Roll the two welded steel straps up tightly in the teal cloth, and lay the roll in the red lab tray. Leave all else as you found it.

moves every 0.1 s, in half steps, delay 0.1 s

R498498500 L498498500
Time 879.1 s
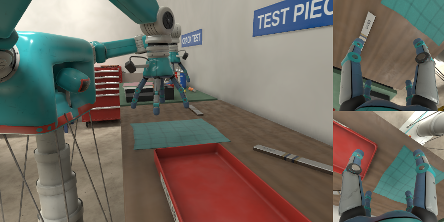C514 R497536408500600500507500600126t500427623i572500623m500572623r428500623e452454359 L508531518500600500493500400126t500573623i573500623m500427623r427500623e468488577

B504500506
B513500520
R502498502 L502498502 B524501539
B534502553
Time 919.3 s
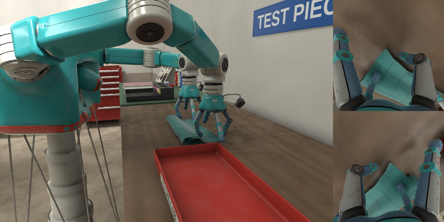C514 R538564430500600500401500489060t500463623i594500610m500537623r404500609e494483380 L525563484500600500599500510061t500537623i596500609m500463623r404500608e484506543

R506474502 L505450520
R506468502 L491450541
R502464502 L478454559
R494460502 L469460570
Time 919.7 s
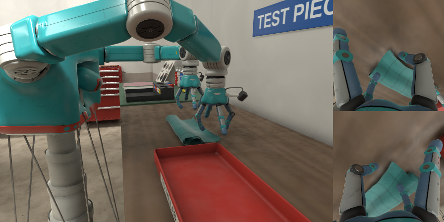C514 R540558431500600500401500489060t500463623i594500610m500537623r404500609e494481380 L525553490500600500599500510061t500537623i596500609m500463623r404500608e484500547

R482464503 L464464576
R472470502 L462464575
R468474500 L463464571
R470480500 L467468564
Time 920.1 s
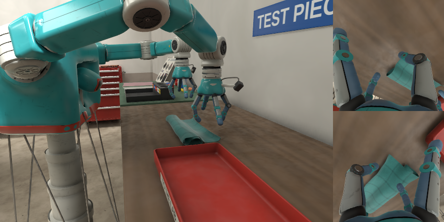C514 R536552431500600500401500489060t500463623i594500610m500537623r404500609e492476378 L518546507500600500599500510061t500537623i596500609m500463623r404500608e478496564

R474484500 L474474552
R478486500 L479478543
R486490501 L486484529
R494494500
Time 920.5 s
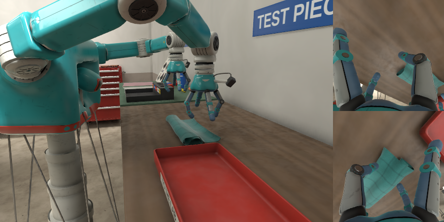C514 R531549431500600500401500489060t500463623i594500610m500537623r404500609e490473376 L513541517500600500599500510061t500537623i596500609m500463623r404500608e471493575

hold
L498498500
hold
R496496500t500498501i502500499m500501501r501500501
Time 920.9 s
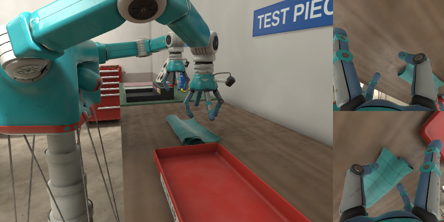C514 R531549431500600500401500489060t500463623i594500610m500537623r404500609e490472375 L512541518500600500599500510061t500537623i596500609m500463623r404500608e470493576

Rt500489503i496500503m500510502r506500505
Rt500478503i487500509m500523503r515500511
Rt500472501i480500512m500531500r520500513
Rt500475498i482500511m500527498r519500511
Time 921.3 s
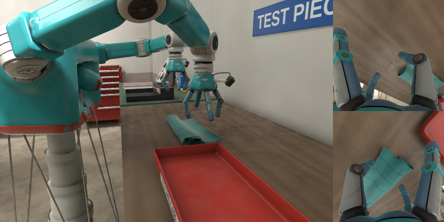C514 R530549431500600500401500489088t500449626i588500615m500551626r412500615e490472375 L512541518500600500599500510061t500537623i596500609m500463623r404500608e470493576

Rt500484497i488500506r512500506
hold
Rm500503499
Rm500501499
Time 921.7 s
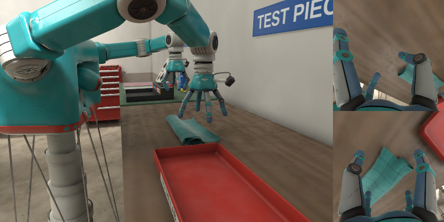C514 R530549431500600500401500489126t500428624i573500623m500572624r426500623e490472375 L512541518500600500599500510061t500537623i596500609m500463623r404500608e470493576

R496498504500508500500t500508499i491500500m500492499r509500500e499492508
R489500511500520500500t500512499i488500500m500488499r513500500
R481500519500526500500i488500500
R474502522500530500500t500509499i489500499m500490499r510500499
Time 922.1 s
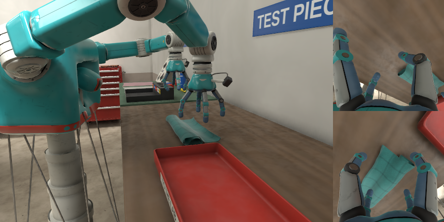C514 R529549433500600500400500499112t500437623i563500624m500563623r437500624e490471377 L512541518500600500599500510061t500537623i596500609m500463623r404500608e470492576

R470502528500530500500t500507500i489500500m500488500r511500500
R467504534500530500500i489500500m500487500r512500500
R465504534500530500500t500505500i495500500m500494500r505500500
R465502534500530498500t500506500i495500500m500495500r505500500
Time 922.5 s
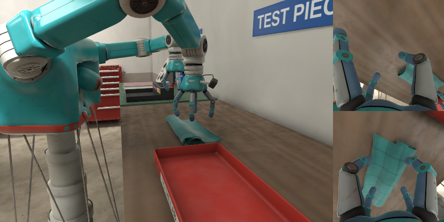C514 R523550439499600500402499521092t500445623i551500623m500550623r449500623e490469380 L512541518500600500599500510061t500537623i596500609m500463623r404500608e470492576

R468502530500530498500t500507500i496500500r504500500
R474502526500530500500t500500501i493500500m500492500r507500500
R478502520500530500500t500511500i477500497m500477497r524500497
R483500517500530500500t500502500i499500500m500499500r501500500
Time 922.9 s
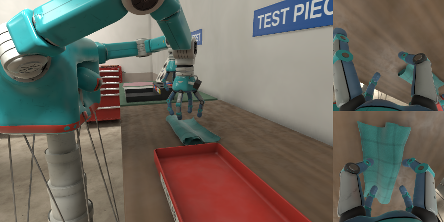C514 R517551445500600500410500543082t500450623i546500623m500545623r454500623e490467385 L512541518500600500599500510061t500537623i596500609m500463623r404500608e470492576

R487500511500522500500t500510499i490500499m500491499r510500499
R494498504500510500500t500498500i511500501m500511501r489500501
hold
hold
